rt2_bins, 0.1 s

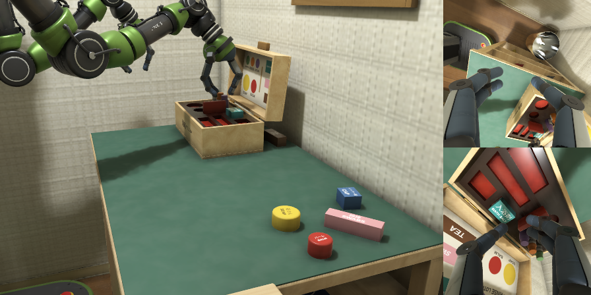R 659 14 155, 11 8 -99, -84 54 -5, 29, tips 0 -24 146, 12 23 146, -12 23 146. L 458 282 192, 0 -1 -100, 96 29 0, 45, tips 0 32 145, 12 -31 146, -12 -31 146. Base. Camera 263 -1071 397, 32 88 -34, 94 -34 0

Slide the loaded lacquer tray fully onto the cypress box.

0 127 129 129 129 129 116 195 128 128 128 128 128 128 128 128 128 128 128 128 128 128 128 163 128 128 128 128 128 128 128 128 128 128 128 128
